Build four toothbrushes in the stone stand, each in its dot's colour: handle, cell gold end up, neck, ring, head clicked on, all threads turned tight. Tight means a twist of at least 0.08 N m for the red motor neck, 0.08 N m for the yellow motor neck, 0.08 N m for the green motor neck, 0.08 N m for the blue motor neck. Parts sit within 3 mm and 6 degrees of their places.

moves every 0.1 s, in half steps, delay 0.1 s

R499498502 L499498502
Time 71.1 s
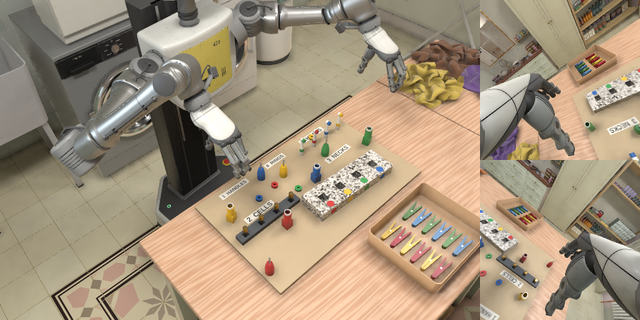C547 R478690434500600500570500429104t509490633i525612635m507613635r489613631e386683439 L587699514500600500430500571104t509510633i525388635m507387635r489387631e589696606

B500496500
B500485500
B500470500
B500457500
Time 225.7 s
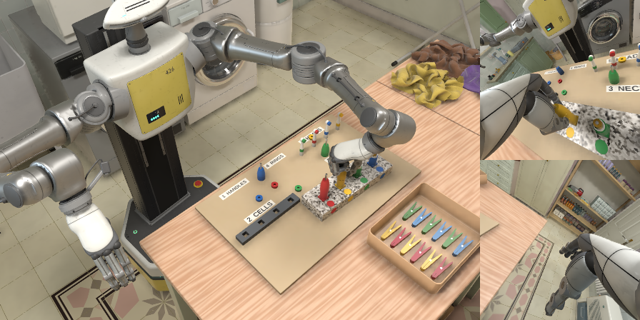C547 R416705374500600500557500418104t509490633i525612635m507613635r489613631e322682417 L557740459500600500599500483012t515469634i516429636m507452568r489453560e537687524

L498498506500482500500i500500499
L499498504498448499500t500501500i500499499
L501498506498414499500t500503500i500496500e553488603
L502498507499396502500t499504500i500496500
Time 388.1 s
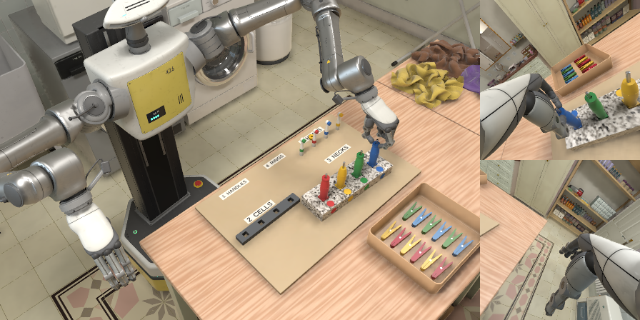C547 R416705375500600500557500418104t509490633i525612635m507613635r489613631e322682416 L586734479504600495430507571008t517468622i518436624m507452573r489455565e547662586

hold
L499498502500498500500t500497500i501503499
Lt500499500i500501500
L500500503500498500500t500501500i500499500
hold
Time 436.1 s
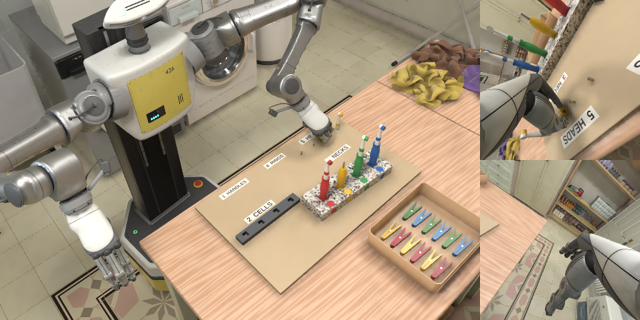C547 R416705375500600500557500418104t509490633i525612635m507613635r489613631e322683416 L551760517530590530438494579011t515469633i517430635m507453580r489456571e548670596

L499502502
L500502503i500497501
hold
Li500496501
Lt500498500i500499501
L502500501t501495500i500503500
Li500504500
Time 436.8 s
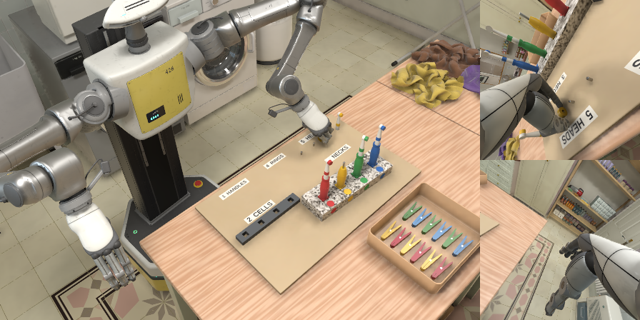C547 R416705375500600500557500418104t509490633i525612635m507613635r489613631e322683416 L551760517530591530438495579015t515472634i516429635m507453580r489456571e548670596

L502500501t500496500i500504500
Lt500496500i500504500
Li501505500
Lt500499500i501506500
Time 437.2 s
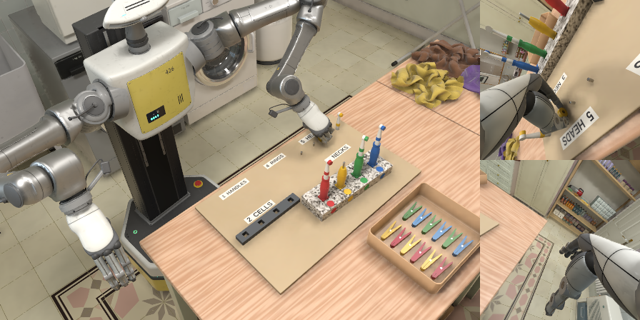C547 R416705374500600500557500418104t509490633i525612635m507613635r489613631e322683416 L551760516530591530438495579008t516467634i516432636m507453580r489456571e548670596

Lt500498499i501504499
Lt500493498i501508497m500500497r500500498
Lt501493498r500500497
Lt501492499i501508498m500500496r500500497
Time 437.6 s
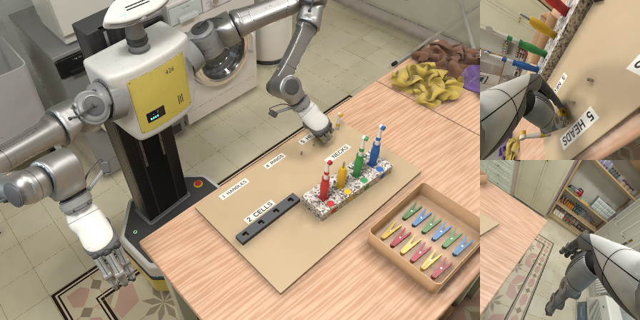C547 R416705375500600500557500418104t509490633i525612635m507613635r489613631e322682416 L551760516530591530438495579007t516466634i517433636m507453579r489456571e548670596

Lt500492498m500500497r500500497
Lt500493498m500500497r500500497
Lt500493498m500500497r500500497
L500494503
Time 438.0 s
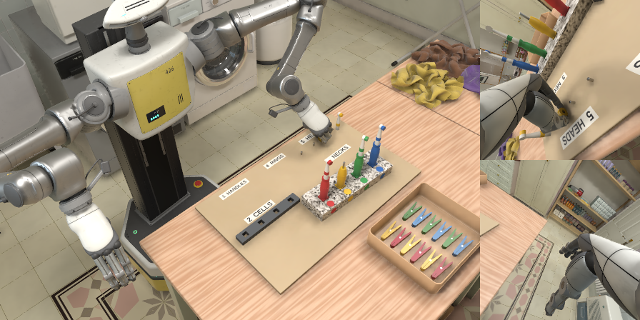C547 R416705375500600500557500418104t509490633i525612635m507613635r489613631e322682416 L551760516530591530438495579006t516465634i517433636m507453575r489456566e548670596

L500486503m500500497r500499497
L500476503t500494499i501506498m500500497
L500464500497500500500t500496499i501505499m500499498r500499499e491478508
L502448491492492506500m500500501r500499501e487468510
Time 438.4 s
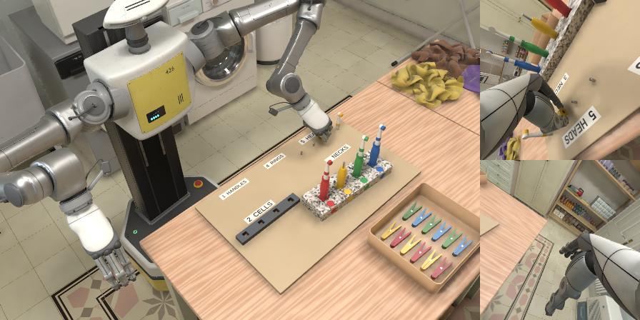C547 R416705375500600500557500418104t509490633i525612635m507613635r489613631e322683416 L551758517530591530438495579006t516466634i517434636m507453571r489456563e547669597

L505434478486484514500i500504499r500500502
L510434456473470527500
L515440437460458537500
L518446427450450539500
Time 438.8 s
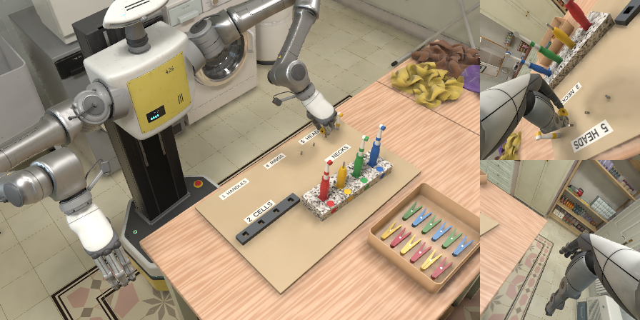C547 R416705375500600500557500418104t509490633i525612635m507613635r489613631e322682416 L551746511517596522430496571007t516466634i516433636m507453572r489455564e544663600

L517450426441448537500e499498502
L515454427438446532500t501495499i501506499m499500501
L512456428434446527500t501494498i501506498
L509458425431446518500t501493498i501508498m500500499r500500499
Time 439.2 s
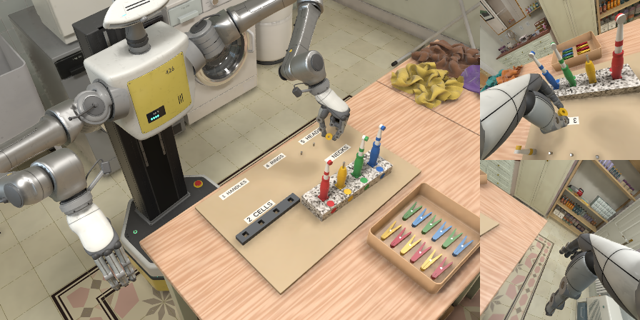C547 R416705375500600500557500418104t509490633i525612635m507613635r489613631e322683416 L554736494489598484410497542007t516466634i516433636m507453572r489455565e544662600

L507460425429446514500t501492498m500499498r500499498
L505462424428446506500i501508498
L504466426430446500500
L499474432437454495500m500500499e533598421
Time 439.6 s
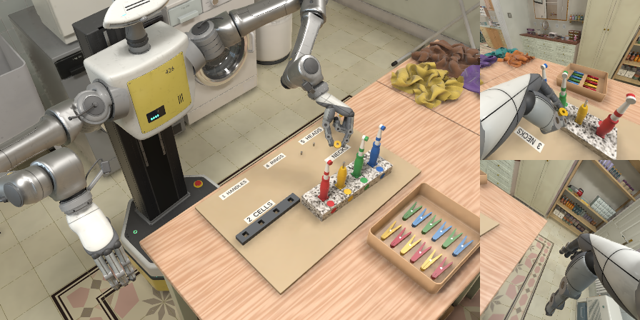C547 R416705375500600500557500418104t509490633i525612635m507613635r489613631e322683416 L556726476495577436400498506007t516466634i517434636m507452571r489455563e548670595

L497484441448462491500e533656421
Re503504497 L499502460461470491500e521668437
L501520480474480494500e507634454
L499522492485490496500e499586476
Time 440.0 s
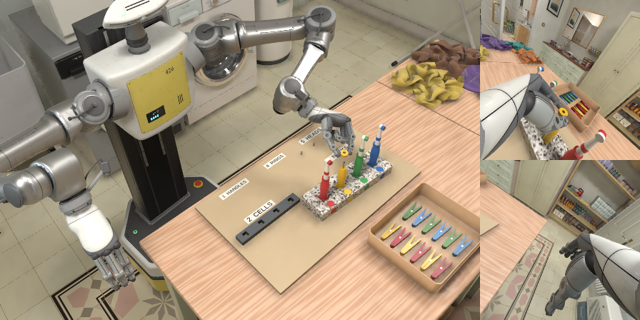C547 R416705374500600500557500418104t509490633i525612635m507613635r489613631e322682416 L557722462518549415402498478007t516466634i517434636m507452570r489454563e554695581

L498516499e498554493
Le498526499
hold
Lt501495499i501506498
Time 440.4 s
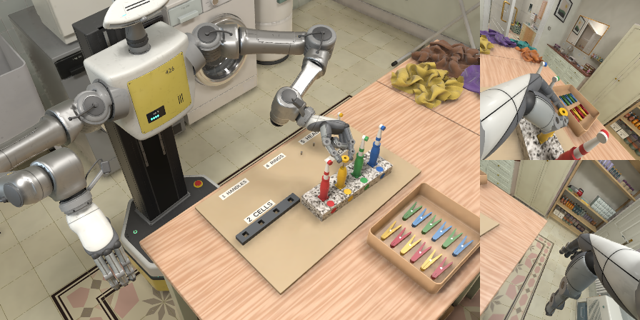C547 R416705375500600500557500418104t509490633i525612635m507613635r489613631e322683416 L558725461523544413403498474007t516466634i517434636m507452570r489454563e553708578

Li501505498m500500501r500500501
Li501505499m500501502r500501502
L497502503503500500500m500501503
L497504503504498498500e499512492
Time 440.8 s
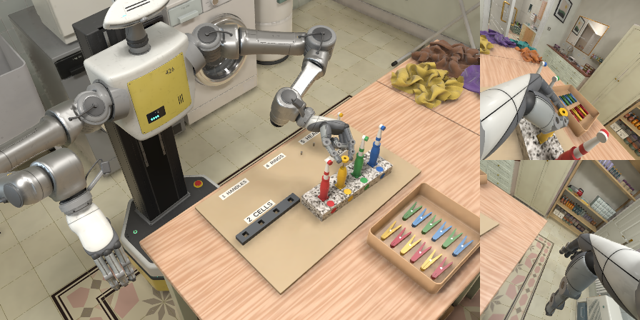C547 R416705375500600500557500418104t509490633i525612635m507613635r489613631e322683416 L557725461523543413403499474007t516466634i517434635m507452571r489455564e553708578

L497506503504498498500e498524493
L499506502e497528495
L499504502e497526495
L500504503e497524497
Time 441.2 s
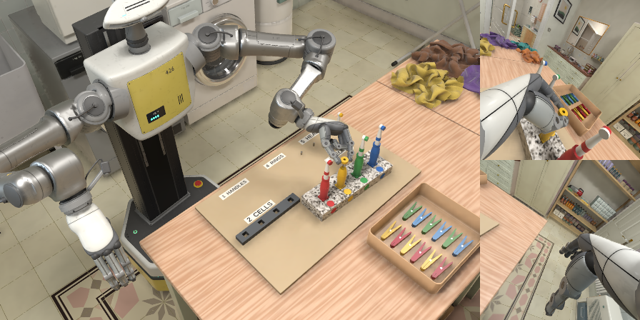C547 R416705374500600500557500418104t509490633i525612635m507613635r489613631e322682416 L557727461524546414404500473006t516466634i517433636m507453573r489455565e553711577

L500504503e497524500
L500502503e495524496
L500504503e497520500
Le498510499
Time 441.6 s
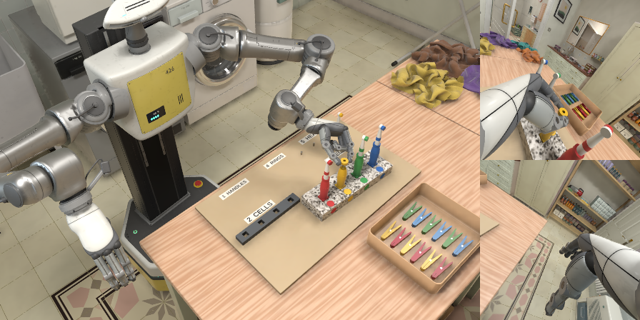C547 R416705375500600500557500418104t509490633i525612635m507613635r489613631e322683416 L557728461524546414404500473006t516466634i517433636m507453573r489455565e552716577

hold
hold
hold
L499502502501498498500e498514493
L499508502e495524491
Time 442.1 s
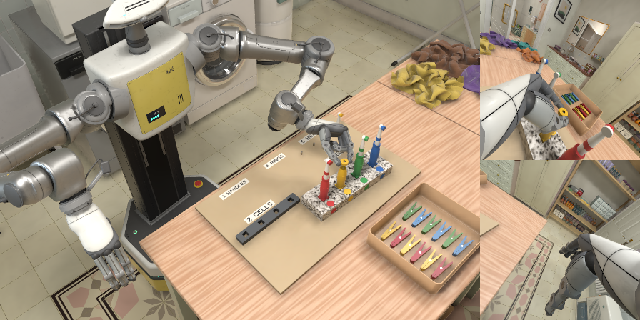C547 R416705375500600500557500418104t509490633i525612635m507613635r489613631e322683416 L557728461524545414404500473006t516466634i517433636m507453573r489455565e552717577

L499510502e494528495
L500510503e493530497
L499510504e493528497
L499510504e493526497
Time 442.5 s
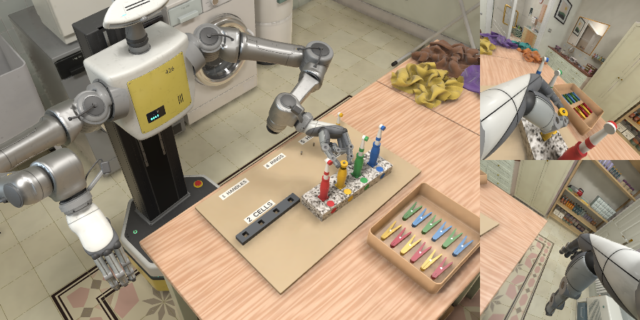C547 R416705374500600500557500418104t509490633i525612635m507613635r489613631e322682416 L557730461525546415404501472006t516466634i517433636m507453573r489455565e551722576

L499508502e493526497
L499510502e493528497
L500510503e491528498
L500506503e493524499
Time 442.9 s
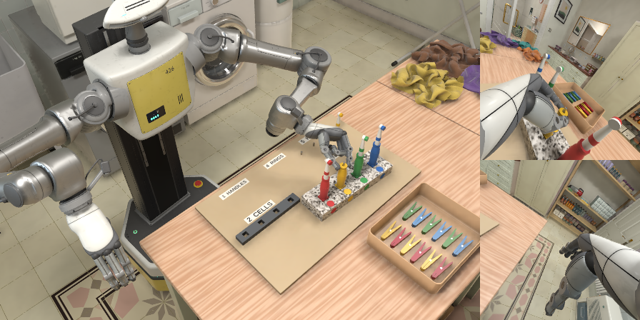C547 R416705375500600500557500418104t509490633i525612635m507613635r489613631e322683416 L557733461525546415404501472006t516466634i517433636m507453573r489455565e550728576

L500502503e496514499
hold
hold
Lt501497500i500504499e497510497
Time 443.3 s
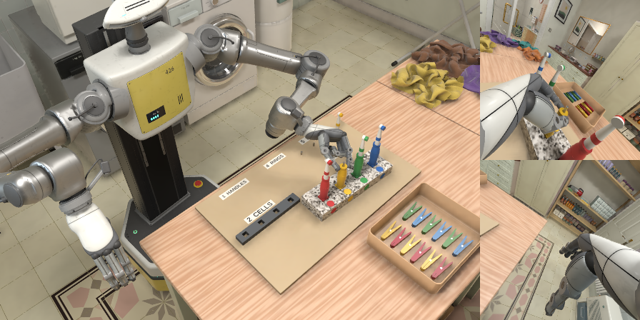C547 R416705375500600500557500418104t509490633i525612635m507613635r489613631e322683416 L557733461525546415404501472006t516466634i517433636m507453573r489455565e549731576

L500500503500502500500t500499500i500501500e494516501
Lt500501500i500499500e493520502
L500500503500502500500e493520502
L500498503500502500500t500501500i500499500e493520499
